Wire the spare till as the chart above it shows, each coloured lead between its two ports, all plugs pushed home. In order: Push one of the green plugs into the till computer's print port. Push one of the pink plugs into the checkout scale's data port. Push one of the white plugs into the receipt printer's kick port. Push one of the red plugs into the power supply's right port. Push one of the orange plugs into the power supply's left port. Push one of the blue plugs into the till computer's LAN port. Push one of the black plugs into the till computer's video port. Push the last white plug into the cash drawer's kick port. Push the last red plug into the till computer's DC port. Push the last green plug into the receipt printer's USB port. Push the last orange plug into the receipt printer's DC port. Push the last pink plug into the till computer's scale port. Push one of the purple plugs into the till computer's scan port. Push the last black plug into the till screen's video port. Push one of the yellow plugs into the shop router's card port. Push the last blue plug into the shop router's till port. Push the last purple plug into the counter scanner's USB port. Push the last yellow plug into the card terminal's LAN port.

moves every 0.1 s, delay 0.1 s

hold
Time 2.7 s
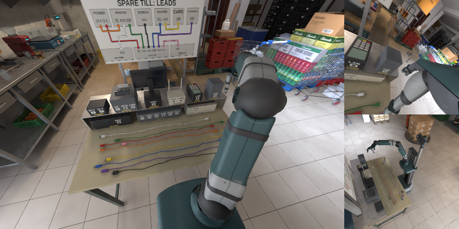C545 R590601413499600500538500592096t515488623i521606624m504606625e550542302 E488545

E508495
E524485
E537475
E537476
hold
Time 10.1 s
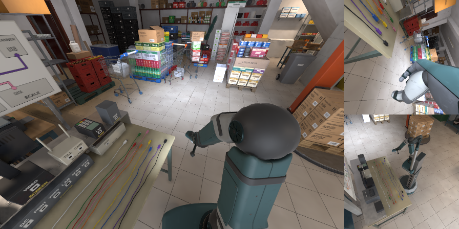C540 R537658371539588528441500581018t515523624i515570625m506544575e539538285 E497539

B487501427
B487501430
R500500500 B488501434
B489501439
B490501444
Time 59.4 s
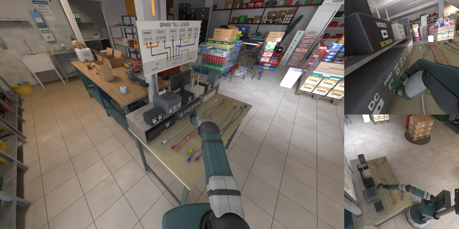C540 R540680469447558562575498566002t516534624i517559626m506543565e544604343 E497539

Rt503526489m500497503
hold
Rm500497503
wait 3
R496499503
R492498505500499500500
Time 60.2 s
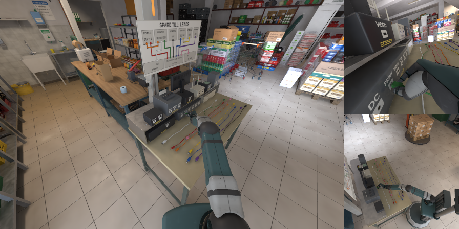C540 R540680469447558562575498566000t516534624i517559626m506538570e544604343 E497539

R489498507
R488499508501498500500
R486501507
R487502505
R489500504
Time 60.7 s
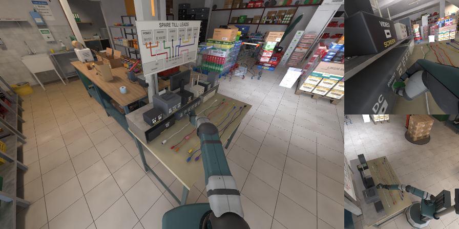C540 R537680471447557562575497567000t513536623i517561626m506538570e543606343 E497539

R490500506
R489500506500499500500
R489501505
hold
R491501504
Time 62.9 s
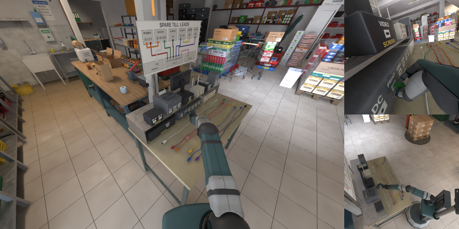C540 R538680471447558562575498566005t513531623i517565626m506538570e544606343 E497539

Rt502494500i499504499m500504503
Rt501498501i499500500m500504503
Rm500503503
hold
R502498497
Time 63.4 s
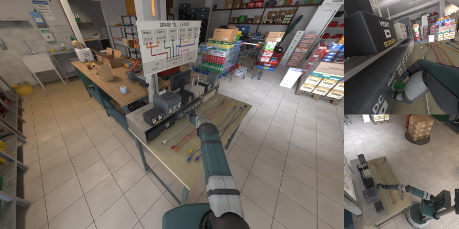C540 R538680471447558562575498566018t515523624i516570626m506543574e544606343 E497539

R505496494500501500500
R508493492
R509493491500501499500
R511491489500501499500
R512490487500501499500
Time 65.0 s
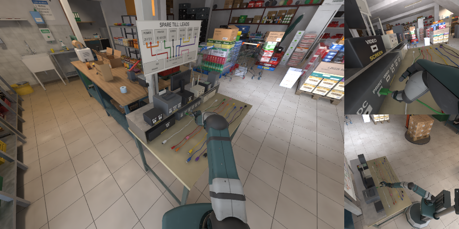C540 R550671459451558565578496562018t515523625i516570626m506543574e549587338 E497539

R512481458496499494500
R496485454494495490500
R483489456493491487500
R475494460493488486500
R470496464493487486500
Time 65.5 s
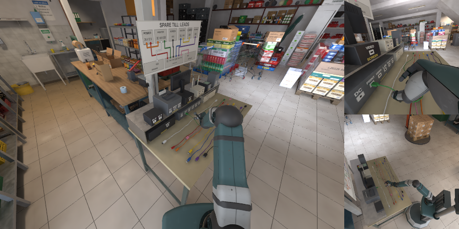C540 R554662437457569559574490566018t515523625i516570626m506543574e549567326 E497539

R468497465492487487500
R468497465492486488500
R467497465493486488500
R467497466494485488500
R467497466494485488500
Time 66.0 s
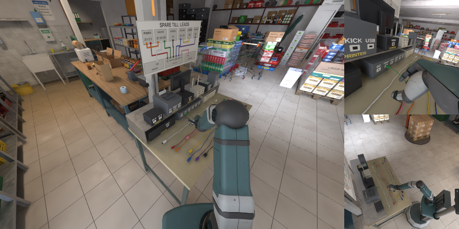C540 R539661417463584540554484583018t515523625i516570626m506543574e543555315 E497539

R467497465494485489500
R467498465494484489500
R466498465494484489500
R466498465495484490500
R467497465495484490500
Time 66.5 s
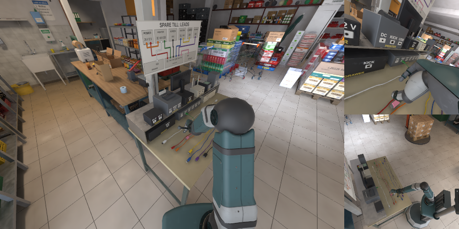C540 R523660398473594522525485596018t515523625i516570626m506543574e538547304 E497539

R467497466495483491500
R466498466495483491500
R467498465496483491500
R467498464496482492500
R467497465496482492500
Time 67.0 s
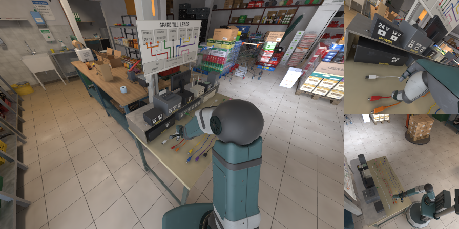C540 R508659379486599509493490599018t515523625i516570626m506543574e534542293 E497539

R468498467496483493500
R470499468497484494500
R474498473497487495500
R480498479498490496500
R488499488499494498500
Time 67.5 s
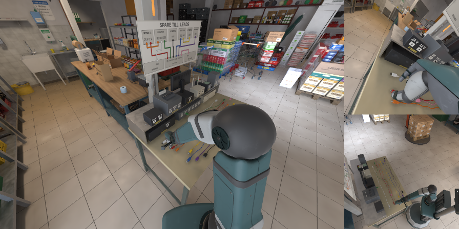C540 R494658363497600501465498594018t515523625i516570626m506543574e531539284 E497539

R494500495
hold
hold
hold
hold
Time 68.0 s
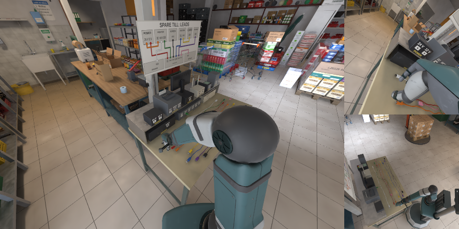C540 R491658360499600500460500592018t515523625i516570626m506543574e531539283 E497539

B497500497
B488500487
B475500476
R501499499500500500500 B462501469
R501499498 B452501461
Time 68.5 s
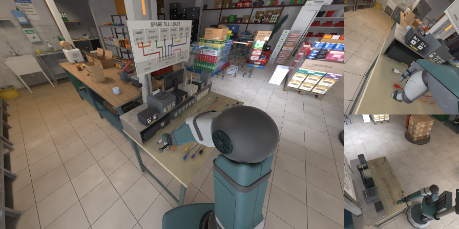C540 R491658359499600500460500592018t515523625i516570626m506543574e530539284 E497539

B444501451
B438502444
B436502439
B436502438
R500500501 B440501440
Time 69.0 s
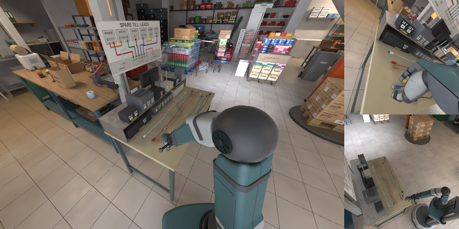C540 R491658360499600500460500592018t515523625i516570626m506543574e529539286 E497539

B446501445
B455500452
B466500462
B479499475
R499501502 B492499488
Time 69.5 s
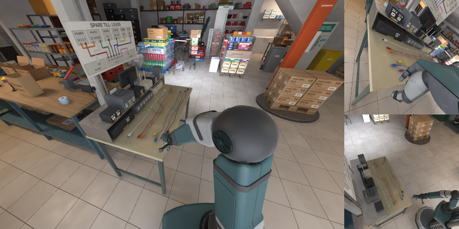C539 R491658360499600500460500592018t515523625i516570626m506543574e530539284 E497539

R499501501 B503499489
B514498479
B524498466
R501501502 B534497456
B541497446
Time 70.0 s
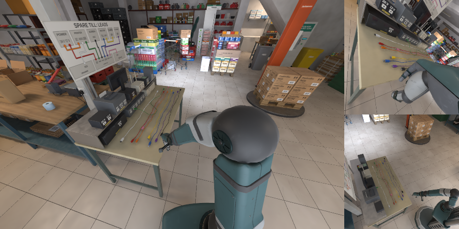C540 R491658360499600500460500592018t515523625i516570626m506543574e530539281 E497539

B548496437
R501500501 B553496431
B556495428
B558495425
B558495426
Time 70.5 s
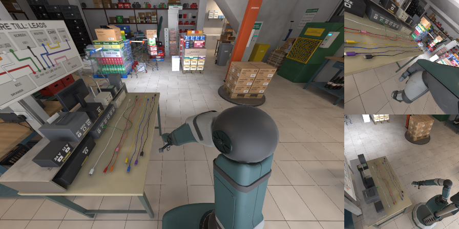C540 R492658360499600500460500592018t515523625i516570626m506543574e530539279 E497539

B556495429
B552496433
B546496441
B539497449
B531498461
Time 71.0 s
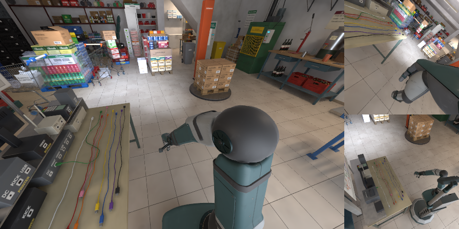C540 R491658360499600500460500592018t515523625i516570626m506543574e530539280 E497539

R500499499 B522498474
B512499487
R499499498 B505499499
B504499507
B507499514
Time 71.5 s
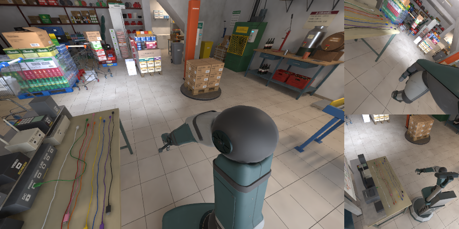C540 R491658360499600500460500592018t515523625i516570626m506543574e531539283 E497539

R501501502 B512499523
B517499533
R500500500 B522500544
R499500500 B526500555
B530501564
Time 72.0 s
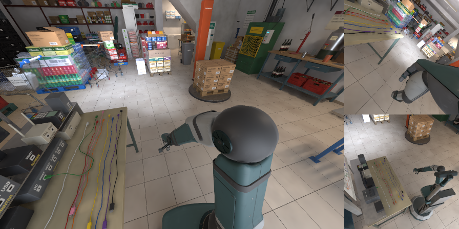C540 R491658360499600500460500592018t515523625i516570626m506543574e531539282 E497539

B534502572
B537503578
R499500500 B539503582
B541504585
B544504589
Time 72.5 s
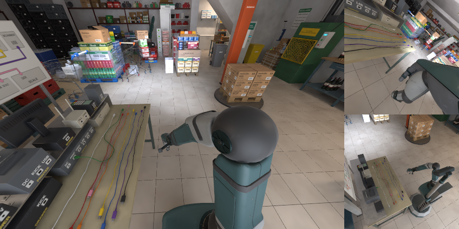C540 R490658360499600500460500591018t515523625i516570626m506543574e532539281 E497539

B546505590
B547505591
B547505590
B547505588
B546505587
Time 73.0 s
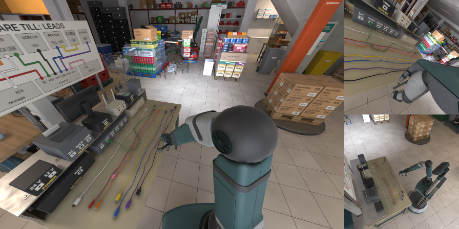C540 R490658360499600500460500591018t515523625i516570626m506543574e532539281 E497539

B545505584
B544505580
B542505574
B539504569
B536504563
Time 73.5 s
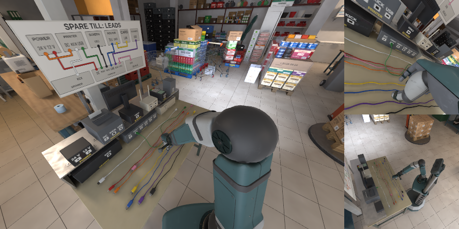C540 R491658360499600499460500591018t515523625i516570626m506543574e532539281 E497539

B533504557
B530503550
R501500500 B526503542
B521503536
B517502529
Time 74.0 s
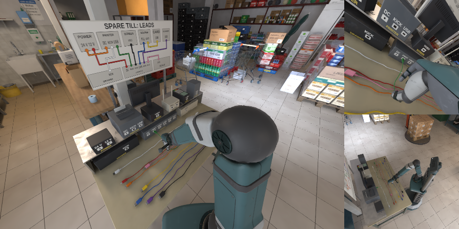C540 R491658360499600499460500592018t515523625i516570626m506543574e531539281 E497539

B513502520
B508502513
R501500500 B503502506
hold
hold
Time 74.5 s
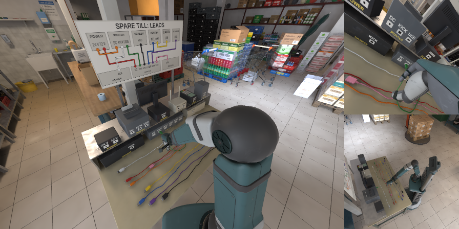C540 R491658360499600500460500592018t515523625i516570626m506543574e531539283 E497539

hold
R488503495500496500500 B500500500
R474506488500493500500
R462509484500490500500
R456510481500488500500
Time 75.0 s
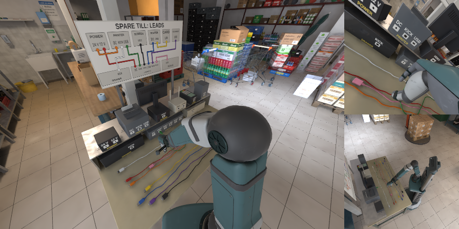C540 R484660357499600500454500589018t515523625i516570626m506543574e529539283 E497539

R456510480500488500500
R460509482500489500500
R468507485500491500500
R476505488500494500500
R486502493500497501500
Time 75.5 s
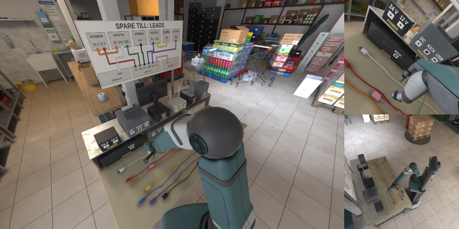C540 R465664349500600500438500578018t515523625i516570626m506543574e521542286 E497539

R494501497
hold
hold
hold
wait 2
R503510497t500504499i500497499
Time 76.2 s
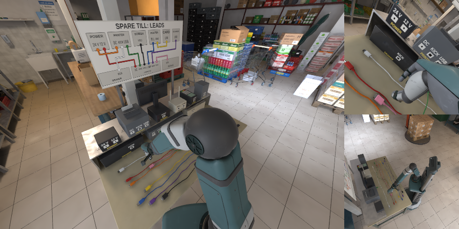C540 R463665348499600500436500577018t515523625i516570626m506543574e519542287 E497539

R506521494499501501500t501510498i501491498m500500498
R508530493499502501500t500504499i500496499m500501500
R508532492499502501500t501509498i501491498m500500498
R507530493499502501500t500496501i499504501m500500502
R504526496i499504501m500500501
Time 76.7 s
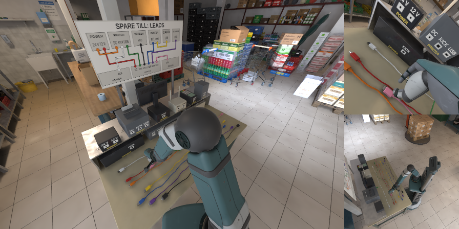C540 R466678344498600498438500579006t516532623i516562624m506543573e514546292 E497539

R502521498
R501516500
R500512500
R500510500
hold
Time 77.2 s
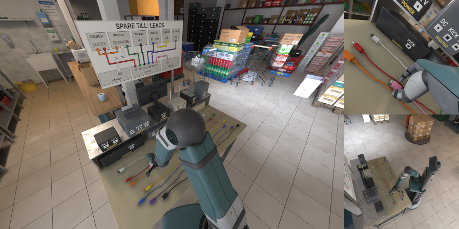C540 R466687343498600498439500579014t515526624i515567625m506543574e509552299 E497539

hold
hold
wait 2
Rt500505500i500496500
hold
hold
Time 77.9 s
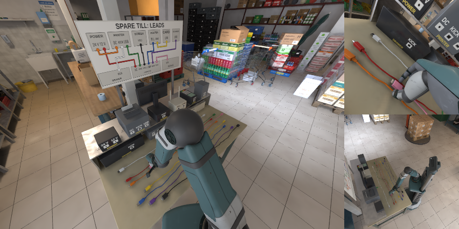C540 R466688343498600498439500579013t516527624i515567625m506543574e508553300 E497539

Rt500504500i500496500
Rt499504500i500496500
Ri500496500
Rt499500500i500499500
Rt501505499i501494499m500500499
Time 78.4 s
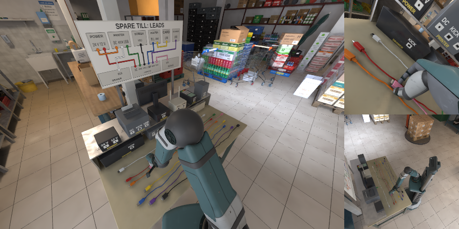C540 R466688343498600498439500579005t515532625i515562626m506543574e508553300 E497539

Rt501510497i502490497m500500497
Rt501513496i502487496
R500501501499504502500m500500497
R500501503497509506500m500500497
R499501504495513508500m500500497
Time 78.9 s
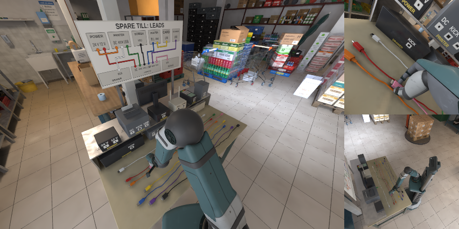C540 R466688344497600498440500580003t515534624i516560625m506544571e508553300 E497539

R499501505494515509500m500500497
R499501505495515510500m500500497
R499502505496515510500
R499502505496514510500m500500497
R499502505496514511500
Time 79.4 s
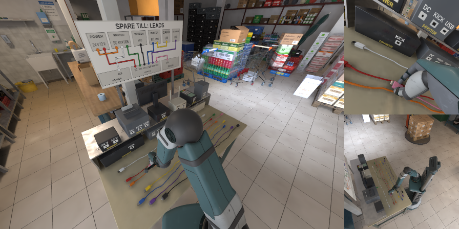C540 R465688346479597492463500593003t514534624i516560625m507544567e508554302 E497539

R499503505497514512500m500500497
R499503505498514513500
R498503505498513513500
R498503505498512513500m500501499
R498504505499512514500
